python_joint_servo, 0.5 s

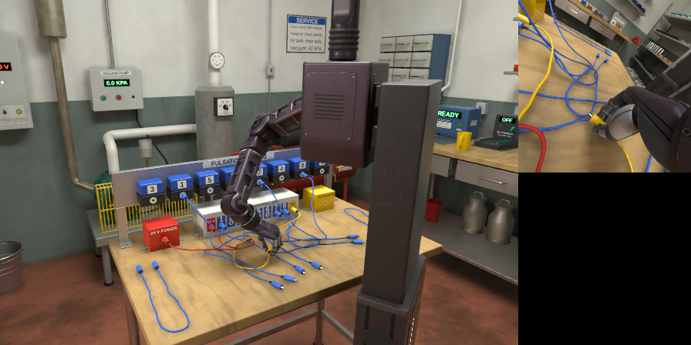R joints 67 8 -133 85 -82 76 51, 278 -97 849, 2 -18 -98, -86 -51 8, 9, tips 14 28 105, 18 50 106, 4 48 106, -11 43 103, -23 43 92. Torso joints 835. Base. Camera -226 844 1414, 48 -83 -28, -86 -50 0
arm.servo_j([1.173, 0.133, -2.329, 1.476, -1.432, 1.321, 0.893])
arm.gripper.move(0.009)
arm.move_thumb(0.014, 0.028, 0.105)
arm.move_index(0.018, 0.050, 0.106)
arm.move_middle(0.004, 0.048, 0.106)
arm.move_ring(-0.011, 0.043, 0.103)
arm.move_little(-0.023, 0.043, 0.092)
torso.move(0.835)
base.move(0.000, 0.000, 0.000)

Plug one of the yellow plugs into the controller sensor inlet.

arm.servo_j([1.191, 0.143, -2.325, 1.508, -1.428, 1.326, 0.907])
arm.gripper.move(0.000)
arm.move_thumb(0.015, 0.049, 0.097)
arm.move_index(0.017, 0.036, 0.101)
arm.move_middle(0.004, 0.042, 0.103)
arm.move_ring(-0.010, 0.039, 0.101)
